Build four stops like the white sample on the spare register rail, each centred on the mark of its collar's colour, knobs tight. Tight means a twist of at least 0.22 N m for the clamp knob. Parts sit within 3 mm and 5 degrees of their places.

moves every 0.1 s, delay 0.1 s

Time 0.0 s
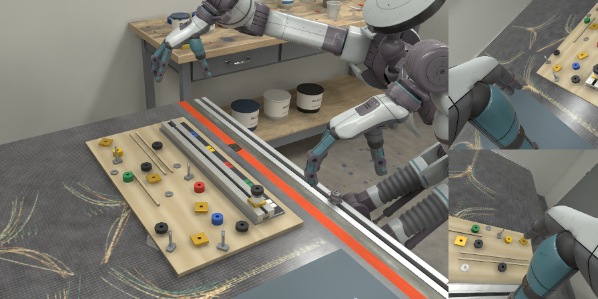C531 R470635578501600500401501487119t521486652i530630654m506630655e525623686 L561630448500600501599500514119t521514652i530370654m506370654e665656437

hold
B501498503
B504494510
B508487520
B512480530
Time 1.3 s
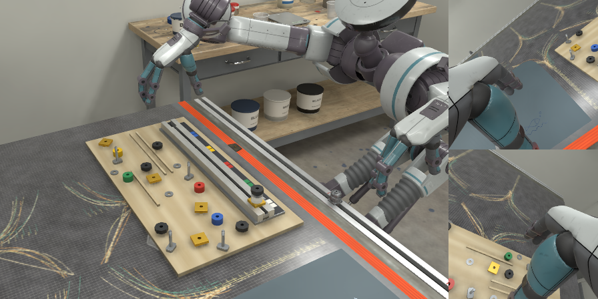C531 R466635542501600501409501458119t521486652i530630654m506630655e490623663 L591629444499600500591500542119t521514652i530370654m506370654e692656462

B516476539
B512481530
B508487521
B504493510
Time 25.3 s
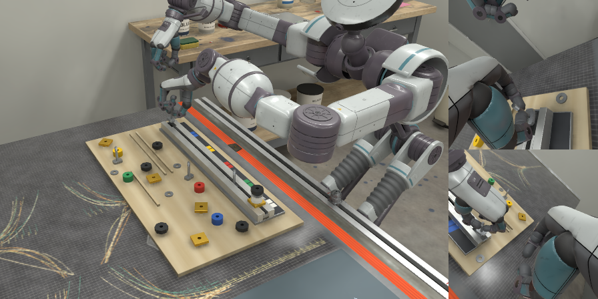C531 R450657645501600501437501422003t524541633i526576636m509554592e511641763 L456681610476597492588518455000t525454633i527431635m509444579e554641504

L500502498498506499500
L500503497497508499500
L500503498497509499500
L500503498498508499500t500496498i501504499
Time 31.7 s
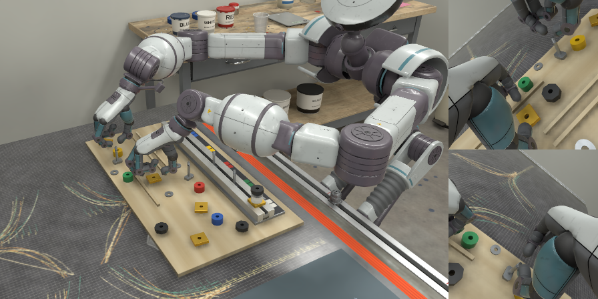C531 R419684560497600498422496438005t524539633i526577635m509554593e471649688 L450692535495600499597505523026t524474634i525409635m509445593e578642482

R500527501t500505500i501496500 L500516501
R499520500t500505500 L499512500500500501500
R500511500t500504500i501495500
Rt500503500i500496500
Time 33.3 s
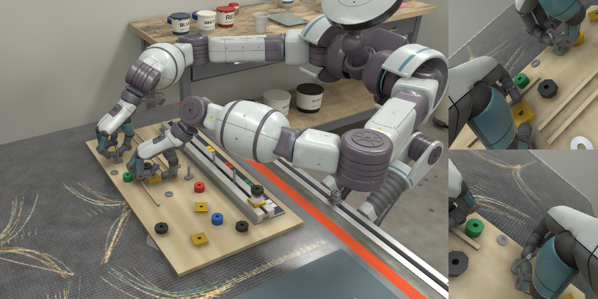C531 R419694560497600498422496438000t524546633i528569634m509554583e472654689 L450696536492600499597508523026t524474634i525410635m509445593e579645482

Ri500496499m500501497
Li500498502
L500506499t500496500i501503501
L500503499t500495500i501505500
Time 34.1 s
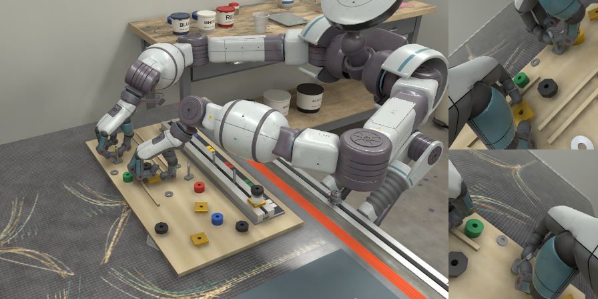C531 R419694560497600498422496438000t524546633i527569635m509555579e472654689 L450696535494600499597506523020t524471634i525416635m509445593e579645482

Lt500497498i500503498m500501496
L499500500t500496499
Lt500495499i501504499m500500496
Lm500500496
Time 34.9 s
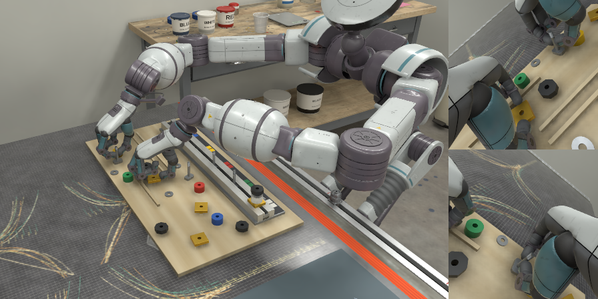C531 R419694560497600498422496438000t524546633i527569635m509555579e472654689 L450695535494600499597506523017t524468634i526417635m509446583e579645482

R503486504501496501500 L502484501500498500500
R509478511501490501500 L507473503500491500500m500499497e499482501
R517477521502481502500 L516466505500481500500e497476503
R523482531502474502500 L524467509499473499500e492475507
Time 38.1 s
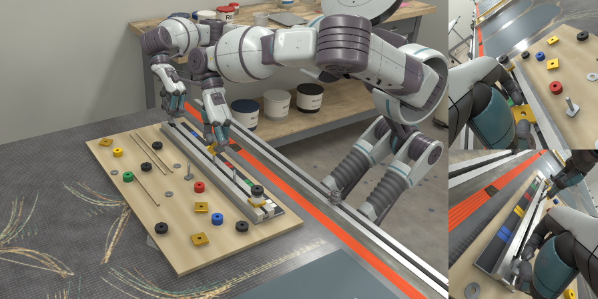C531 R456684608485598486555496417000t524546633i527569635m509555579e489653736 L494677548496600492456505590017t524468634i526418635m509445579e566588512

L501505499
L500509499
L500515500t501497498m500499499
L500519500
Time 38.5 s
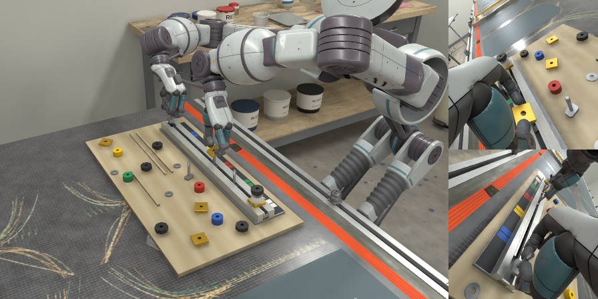C531 R456684608485598486555497417000t524546633i527569635m509555579e489653736 L494679548493599492456505590017t524468634i526418635m509445579e567588511

L500520500
L500517499e495506501
L500511499
Ri501495498m500501499 L501505499t500498499i500504498
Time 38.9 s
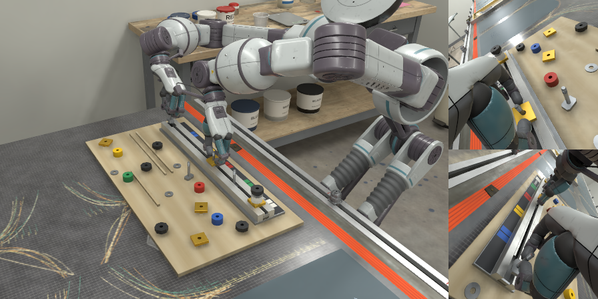C531 R456684608485598486555497417000t524546633i527569635m509555579e489653736 L494687548494599492456505590017t525468633i526418636m509444578e565592511

L501502499t500499500i500501500
Lt500501500i500499500
hold
Lt500502500i500498500
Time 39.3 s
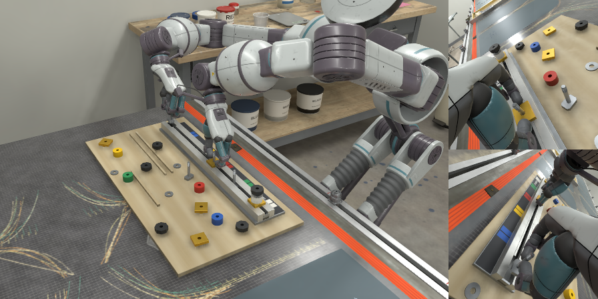C531 R456684608485598486555497417000t524546633i527569635m509556578e489653736 L494688547493599492456504590018t525468633i526417636m509444578e564592510

Lt500504500i500496500m500501505
Lt499504500i499494500m500502509
Lm500501510
Lm500500508
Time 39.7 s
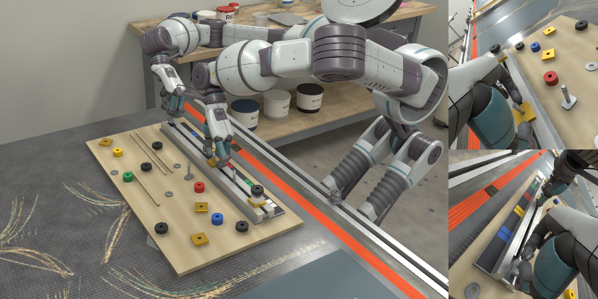C531 R456684608485598486555497417000t524546633i527569635m509556578e489653736 L494688547493599492456504590023t525472633i525412636m509446585e564592510

Lm500500505
Lm499500503
hold
Lm500500501
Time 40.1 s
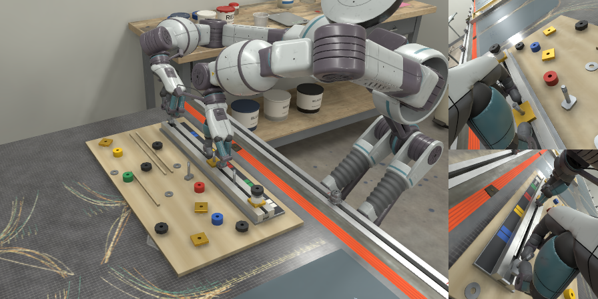C531 R456684608485598486555497417000t524546633i527569635m509556578e489653736 L494688547493599492456504590025t524473633i525410636m508446592e564592510

hold
hold
L500488500t500501500i500499499
L500477500
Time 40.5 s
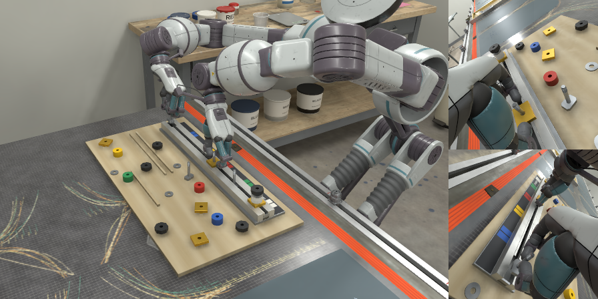C531 R456684608485598486555497417000t524546633i527569635m509556578e489653736 L494688547493599492456505590025t524473633i525410636m509446593e564592510

L500471499
L500475497500503500500
L498482490500512500500e516488493
L497491482500522499500e522491485
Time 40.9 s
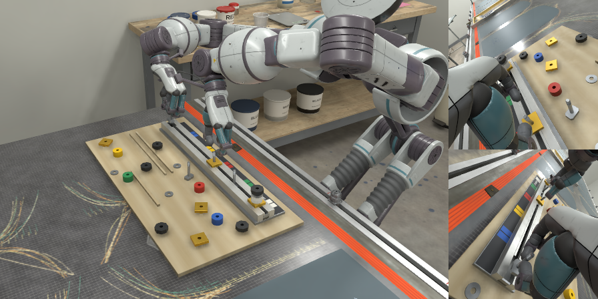C531 R456684609485598486555496417000t524546633i527569635m509556578e489653736 L494677547493599492459504591026t524474633i525410635m509446593e568588510

L496496474500531498500e530496475
L495498470500538498500e537510461
L495500467500541499500e543529448
L494502466500541499500e546543443
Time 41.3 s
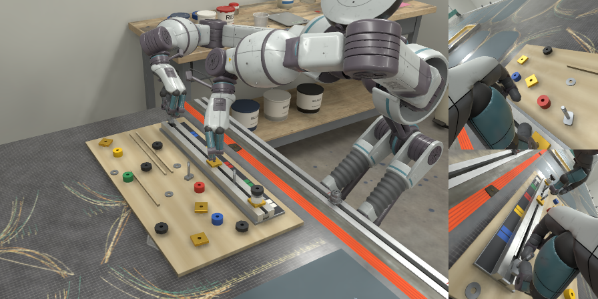C531 R456684609485598486555496417000t524546633i527569635m509556578e489653736 L492675535494600496512505599026t524474633i525410635m509446593e584590494

L494504466500541499500e549549446
L494505466499542500500
L494506467499542501500
L494507467499541501500e552526471
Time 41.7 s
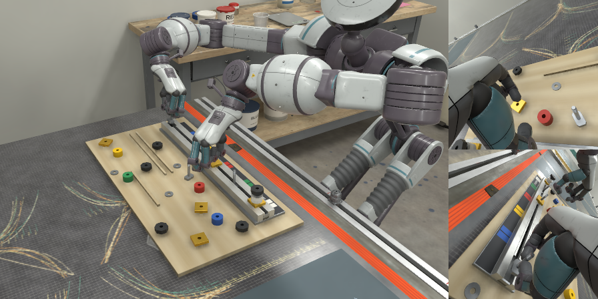C531 R456684608485598486555496417000t524546633i527569635m509556578e489653736 L489676522495600497560505580026t524474633i525409635m509446593e598604479

L494510467500541500500e548525476
L494513467500540500500e542523481
L494517469500537501500e533524485
L495521472500533502500e523523489
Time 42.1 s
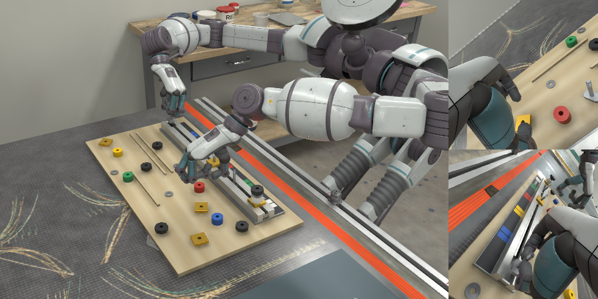C531 R456684608485598486555496417000t524546633i527569635m509556578e489653736 L487681509496600498594504533026t524474633i525409635m509446593e617613470

L496523480500525502500
L498523488500515501500
L499515495
L499506498501502501500
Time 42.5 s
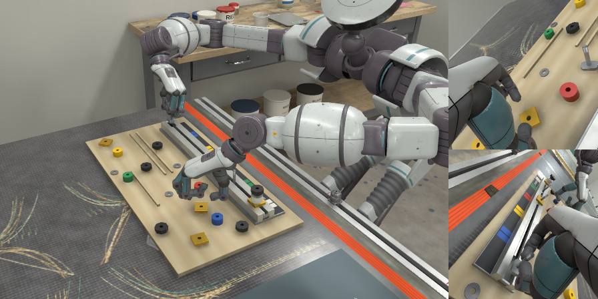C531 R456684608485598486555497417000t524546633i527569635m509556578e489653736 L485690502495600499600505503026t524474633i525409635m509446593e622621467

hold
hold
R500502500498500499500 L500507501
R500503500497501499500 L500513501500501500500t500498500i500501500
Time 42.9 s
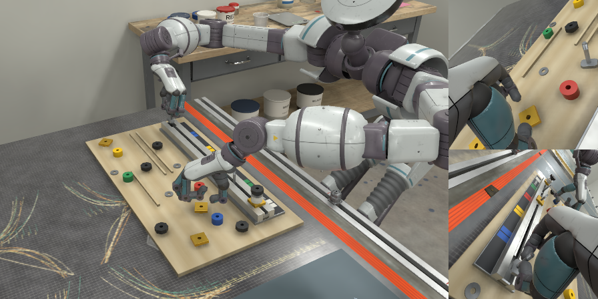C531 R456684608485598486555496417000t524546633i527569635m509556578e489653736 L485690502494600500600506502026t524474633i525409635m509446593e623622466

R500504500498501499500 L500514501t500495500i501505501
R501503500 L500510500t500495500
R502502501 L501506500i501505500
R503501502 Lt500498500i500505500
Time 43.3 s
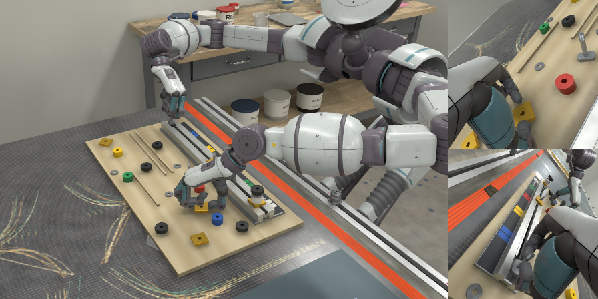C531 R456686608487598484555494417000t524546633i527569635m509556578e490654737 L485695502494600500600506501019t524469633i526414636m509446593e622625466

R502502501 L500500500i500505500
R500503500500500499500 Lt500498500i501505500
R497506498503500494500 Lt500501499i500501499
R495507497507500489500 Lt500499499i500502499m500500499
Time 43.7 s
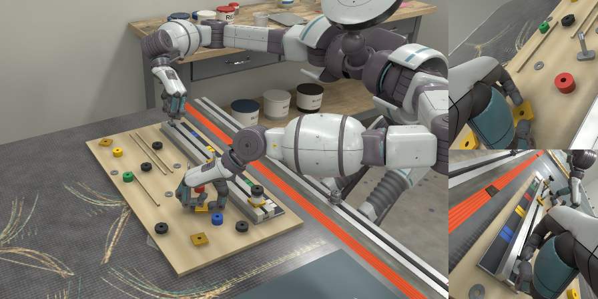C531 R457687609488598484554493416000t524546633i527569635m509556578e490654738 L485695502494600500600506501016t524468634i526419636m509446593e622625466

R495508496508500487500 Lt500498499i500503499m500500496
R496508496506500489500 Lt500497499
R500504493504500494500 Lt500497499i500504499m500500496
R505501489t501503499i500497498 Lt500497499i501504499m500500496
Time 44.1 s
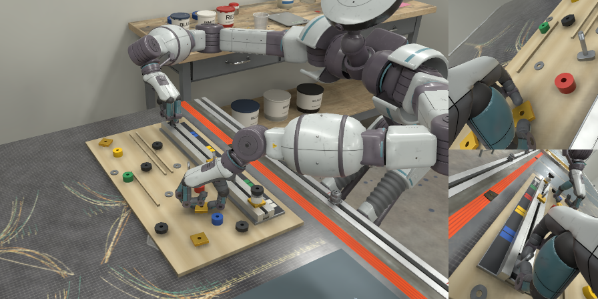C531 R456690607504600493553492416000t524546633i527569635m509556578e485656729 L485695502494600500600506501015t524467633i526419635m509446588e622625466

R511500482t500501500i500499500 Lt500497499i501505498m500500496
R515500475t500499500i500501500 Lt500496499m500500496
R520501467501499501500e489499477
R524501459502498501500t500499500i500501500e487498472 Lt500496498m500500496
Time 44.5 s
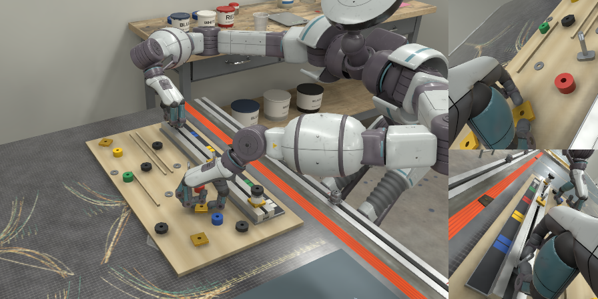C531 R461690599504600494553493416000t524545634i527570636m509556578e483657725 L485695502494600500600506501015t524467634i526419635m509446584e622625466

R527501455502499501500t500499500i500501500e486499467
R527501455t500497500i500503500e487501465
R526500457t500496500e489502467 Li501506498m500499498
R523500461e491502469
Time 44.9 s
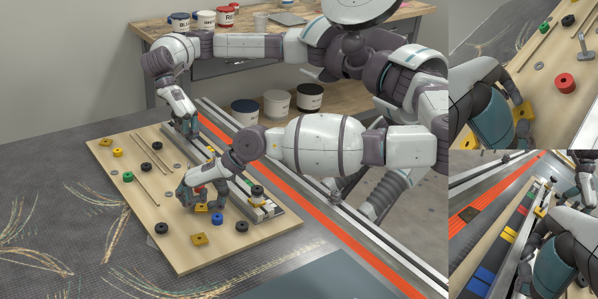C531 R472690581503600498555496416001t524542633i527572636m509556578e477657711 L485695502494600500600506501015t524467633i526418635m509446580e622625466

R518500470t500499500e493500475
R513500479
R506500489i499501500m500500502
hold
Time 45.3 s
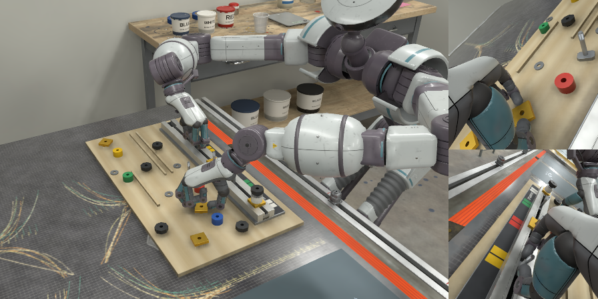C531 R479690569503600497555496416004t524540634i527573636m509556579e474657700 L485695502494600500600506501015t524467633i526418635m509445579e622625466

R500500500i500501500m500499503
hold
R500498500i500502500m500499506 L500499500
R500489500t501499500i500503500m500500507e500500500 L501489501e501492501
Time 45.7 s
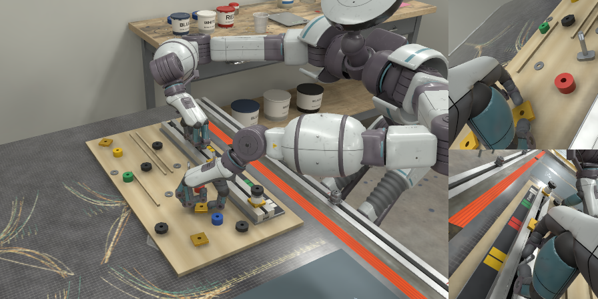C531 R479690569503600497555496416004t524540634i527575636m509555583e474657700 L485695502494600500600506501015t524467633i526418636m509445579e622625466

R500478500m500500507e498490496 L503476503500498500500e502486501
R500473499m500500506 L509464509500493500500e509480502
R500475498500503500500 L518460517500488500500
R499483490500511500500 L526465524499483500500
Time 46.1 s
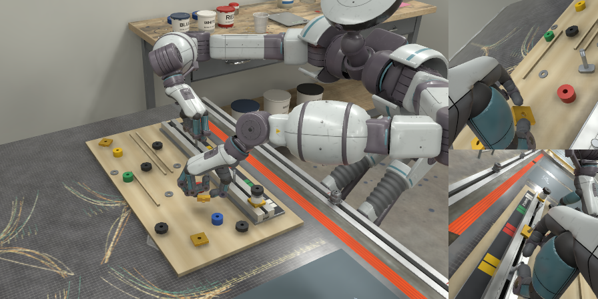C531 R479682569503600497554496416005t524540633i527577636m509555591e473654699 L488685504494600500600506508015t524467633i526419636m509445579e624620467

R497492482500519500500m500500501 L531474529499479500500
R496498474500528500500 L533484532500477499500
R495500468500534500500e498485491 L533491531500477499500e497496502
R495501465500537501500 L527498526499481499500
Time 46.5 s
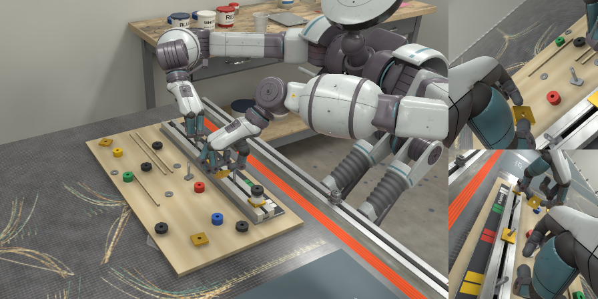C531 R478678560503600497525496403006t524539633i527577636m509555592e473650697 L501675516494600498593506537015t524467633i526419636m509445579e629614467

R496502464499538501500 L520503519499486499500
R496505464499537502500 L511504511500492499500
R496507467499535502500e496490468
R497509474499527502500e497494472 L504507503t500501500i501508498m500500501
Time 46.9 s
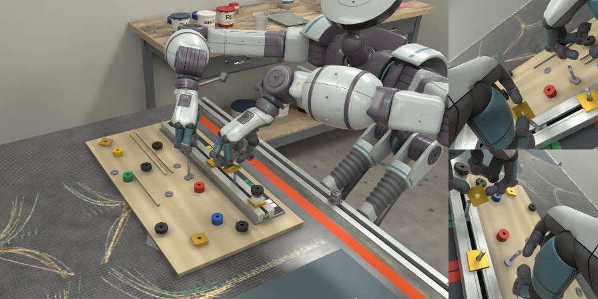C531 R475680546500600498473498404006t524539633i527577636m509555592e471644688 L507674522493600496584508553013t524464632i526415636m509445579e626613468

R499511482499519502500e498499481 Lm500500502
R499508491499510501500 Lm500500503
hold
Lm500500502
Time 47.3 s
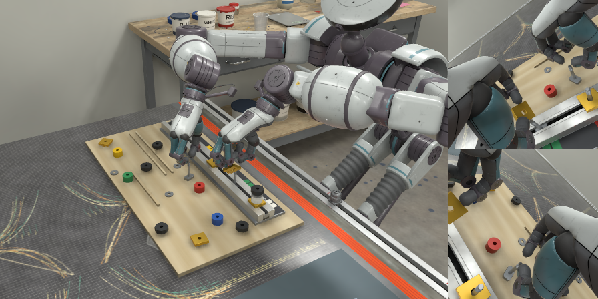C531 R474683539499600497451497413006t524539633i527577636m509555592e470643678 L507674522493600496584508553015t524465632i525415635m509445581e626613468

hold
hold
hold
hold
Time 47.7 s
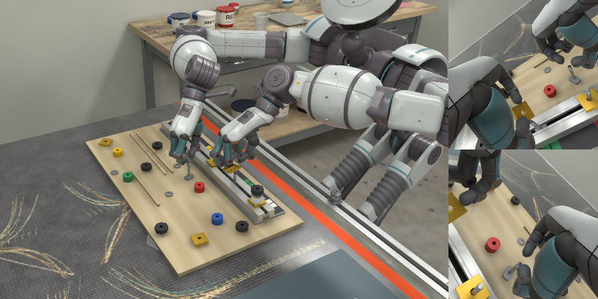C531 R474683539499600497451497413006t524539633i527577636m509555592e470643678 L507674522493600496584508553015t524465632i525415635m509445583e626613468

hold
hold
hold
hold
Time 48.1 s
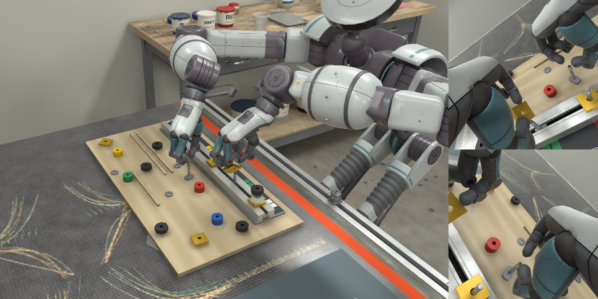C531 R474683539499600497451496413006t524539633i527577636m509555592e470643678 L507674522493600496584508553015t524465632i525415635m509445583e626613468

hold
hold
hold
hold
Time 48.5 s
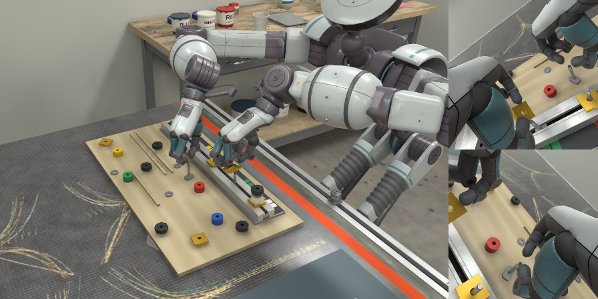C531 R474683539499600497451496413006t524539633i527577636m509555592e470643678 L507674522493600496584508553015t524465632i525415635m509445583e626613468

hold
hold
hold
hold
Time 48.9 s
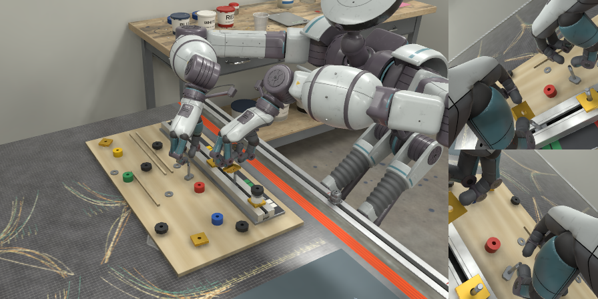C531 R474683539499600497451496413006t524539633i527577636m509555592e470643678 L507674522493600496584508553015t524465632i525415635m509445583e626613468

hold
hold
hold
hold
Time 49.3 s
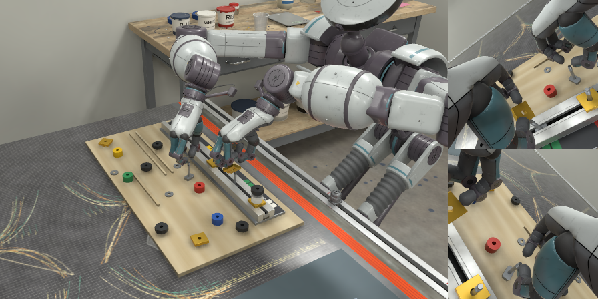C531 R474683539499600497451496413006t524539633i527577636m509555592e470643678 L507674522493600496584508553015t524465632i525415635m509445583e626613468

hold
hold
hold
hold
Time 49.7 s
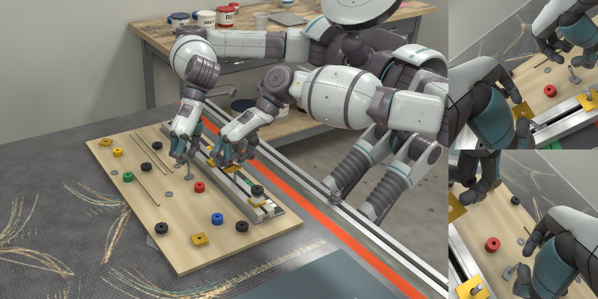C531 R474683539499600497451496413006t524539633i527577636m509555592e470643678 L507674522493600496584508553015t524465632i525415635m509445583e626613468

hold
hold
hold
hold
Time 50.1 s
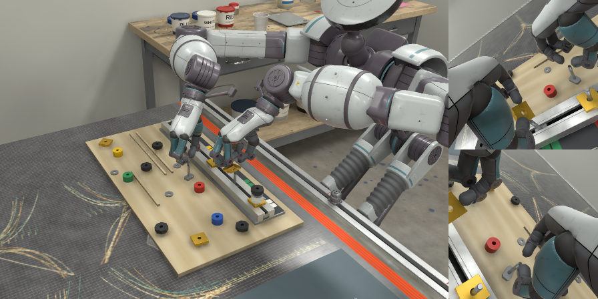C531 R474683539499600497451496413006t524539633i527577636m509555592e470643678 L507674522493600496584508553015t524465632i525415635m509445583e626613468

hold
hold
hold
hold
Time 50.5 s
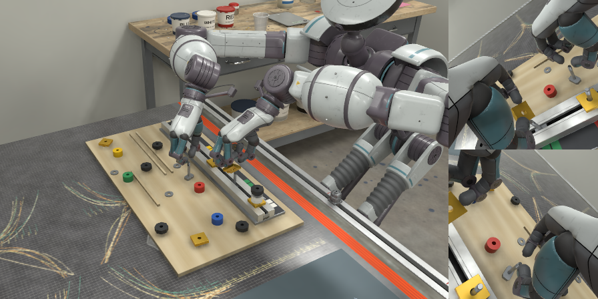C531 R474683539499600497451496413006t524539633i527577636m509555592e470643678 L507674522493600496584508553015t524465632i525415635m509445583e626613468

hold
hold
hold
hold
